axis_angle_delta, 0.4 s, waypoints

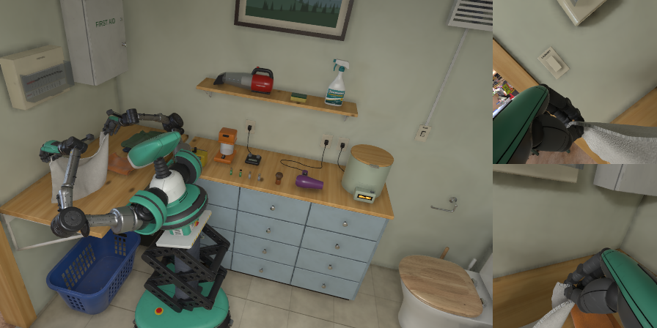R 497 -140 1180, 47 23 -85, 72 -66 22, 0, tips 20 47 123, 25 58 127, 5 47 123, -12 47 122, -28 49 109. L 549 169 1178, 44 -5 -90, -89 8 -44, 0, tips 16 -46 123, 22 -58 126, 4 -53 124, -13 -50 122, -27 -52 109. Base. Camera -555 1167 2011, 18 -83 -52, -96 -28 10

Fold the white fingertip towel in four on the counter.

right position: 2.1 -0.2 -0.4; rotation: 0.28 0.02 -0.96 10.2; thumb: -0.2 2.1 -1.0; index: -0.6 -2.2 -0.9; middle: 0.0 -0.3 -0.2; ring: 0.0 0.0 0.0; little: 0.0 0.0 0.0
left position: -1.6 0.6 -0.4; rotation: 0.06 0.09 0.99 4.8; thumb: 0.2 -2.0 -0.9; index: -0.2 1.5 -0.6; middle: 0.1 0.5 -0.3; ring: 0.0 0.0 0.0
base: 0.0 0.0 -0.1
